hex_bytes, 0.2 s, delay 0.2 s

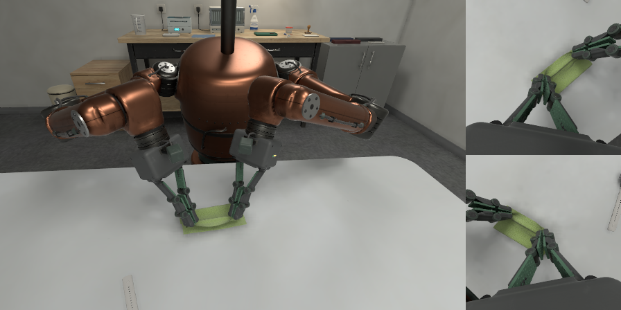R -93 416 387, 33 92 -20, -53 0 -85, 2. L 14 418 412, -25 92 -31, -77 0 63, 2. Camera 1201, 1 54 84, 100 -1 0

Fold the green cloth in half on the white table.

800800800800800800F6A800800800800800800F60
